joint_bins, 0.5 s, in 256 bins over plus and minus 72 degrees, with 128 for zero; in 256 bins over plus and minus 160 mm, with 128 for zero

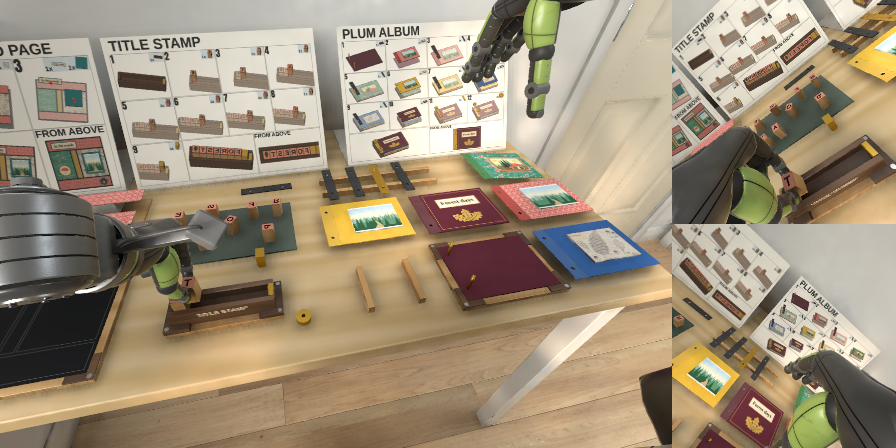R joints 99 59 -43 104 -99 115 -143, 420 -326 278, 0 0 -100, 100 0 0, 96, tips 15 -12 123, 21 106 124, 4 106 125, -13 107 122, -28 104 102. L joints 102 42 -87 134 66 -89 88, 398 97 75, 2 -2 -100, -100 8 -3, 6, tips 15 -32 124, 16 -61 125, 7 -45 63, -10 -42 56, -22 -42 51. Torso joints 262. Base. Camera 101 -24 416, 70 -21 -68, -28 -96 0

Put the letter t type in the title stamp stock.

128 128 128 128 128 128 128 255 128 128 128 128 128 128 128 128 128 128 128 128 128 128 128 125 129 126 129 124 129 129 0 128 128 128 128 128 128 128 128 128 128 128 128 128 128 128 128 128 128 128
